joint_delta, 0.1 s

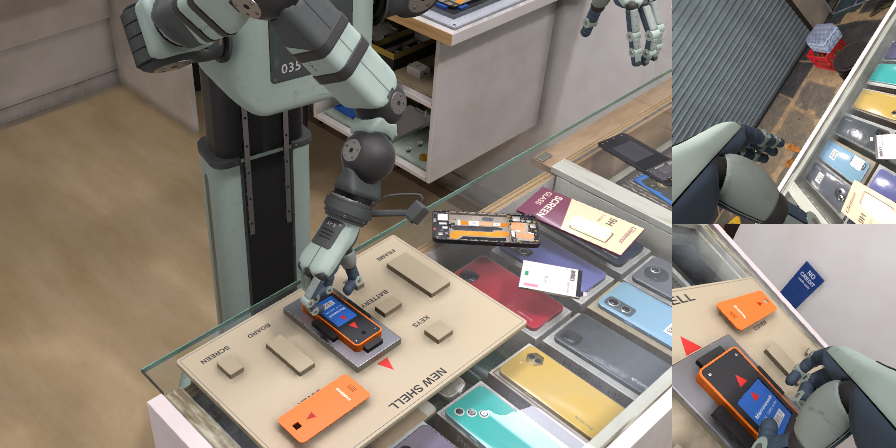R joints 126 -6 39 109 68 -12 84, 468 -153 46, 12 3 -99, 27 -96 1, 25, tips 13 13 91, 13 65 91, 5 37 62, -8 34 55. L joints 161 51 54 110 75 -17 -36, 463 282 317, 0 0 -100, -100 0 0, 81, tips 13 10 103, 18 -89 104, 3 -89 105, -11 -90 102. Torso joints 758. Base. Camera 1192 -572 818, -69 40 -61, 50 87 0

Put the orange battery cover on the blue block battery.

R528540471538443586369510t499493502i499507503m500500500r500500500 L500499500500500500501500 B500500500
